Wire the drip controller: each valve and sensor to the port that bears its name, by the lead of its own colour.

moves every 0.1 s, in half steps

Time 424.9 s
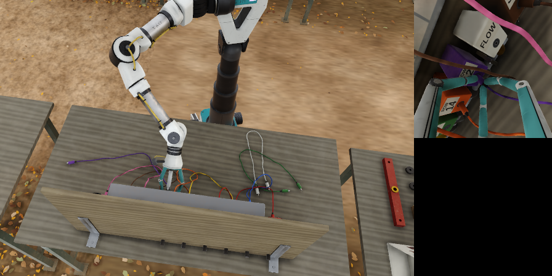C558 R476831379490570429509571569011t500481700i507504697m492504697e435720478

R504506515
Ri482498494m518497493
Ri482500494m518500494
R502498509i482501494
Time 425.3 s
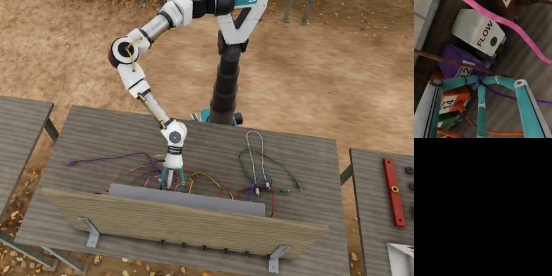C558 R476831380490569429509572569010t500481700i507500697m492501697e435720478

hold
hold
Rt500501500i511511503m490510503
Ri512512503m488512504
Ri513513503m487513504
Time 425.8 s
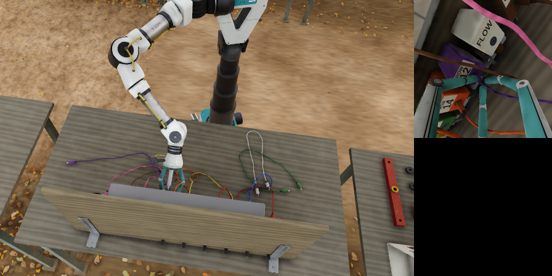C558 R476832381490569429509572569021t500481700i513508699m487508699e435720479

Ri505503501m495503501
R502494509i499498500m501498499
R504488518i497497499m503496499
R504476538
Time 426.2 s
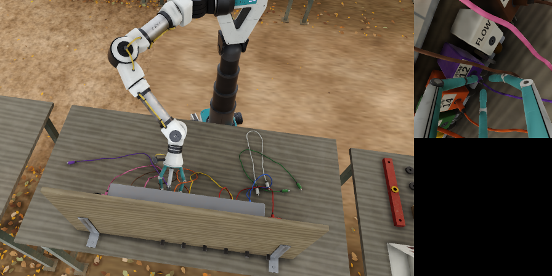C558 R476831382490570429509572569027t500481700i517510700m482510700e434720479

R506464559
R506458585500504500500m501500500
R504458609500512500500e458488544
R496466623500520500500e461494544
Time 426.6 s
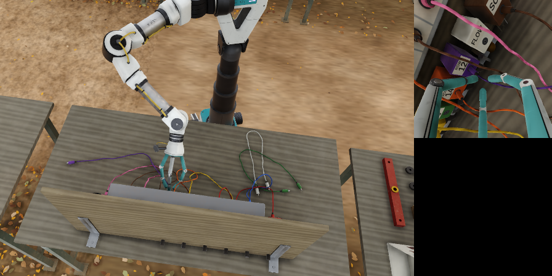C558 R477825394489570429511572569025t500481700i516510699m484509700e427718486

R482478629500528500500e464500541
R456490619500534500500e462506545
R426500600500538500500e459506551
R400504577501542502500e458504554
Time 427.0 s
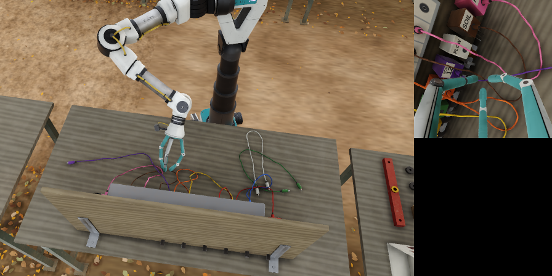C558 R470823414477570432523572566025t500481700i516510699m484509700e421718493

R383506559503544500500e461504557
R378506546503546500500e465502553
R375506535500548500500e470500546
R376504530500548500500e478502540
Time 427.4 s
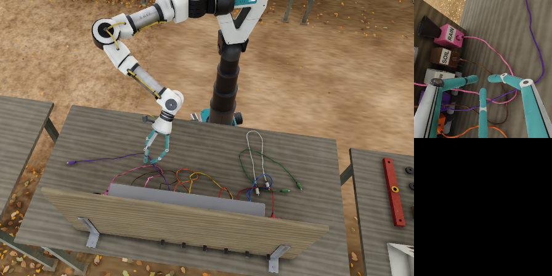C558 R448825424460570441539571558025t500481700i516510699m484509700e415719502

R375504525500548500500e479498537
R375504522501548502500
R373506524501548502500
R371506523500548500500
